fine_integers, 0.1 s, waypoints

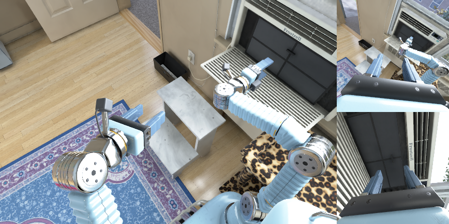R 413 -514 935, 1 -100 -7, 0 -7 100, 60. L 410 -2 1136, 33 -83 -45, -88 -45 17, 55. Camera 138 113 1635, 43 -27 -86, -60 -80 -5
41340,-51447,93454,16394,132,83,6023,40981,-181,113571,19532,-10583,10560,5466

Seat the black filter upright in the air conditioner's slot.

41341,-51240,93580,16354,162,63,6023,41050,-171,113638,19502,-10555,10658,5466
